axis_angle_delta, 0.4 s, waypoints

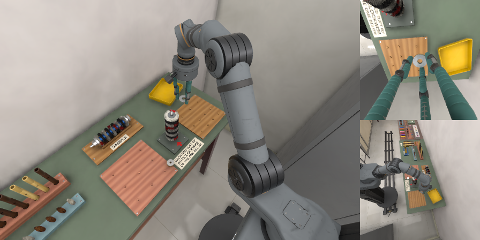R 609 -231 114, 1 0 -100, 79 62 0, 41. Base. Camera 252 240 726, 37 -47 -80, -77 -64 2

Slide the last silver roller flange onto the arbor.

position: -4.0 9.9 10.0; rotation: 0.01 0.04 1.00 18.4; gripper: 3.6
base: 0.0 0.0 0.0
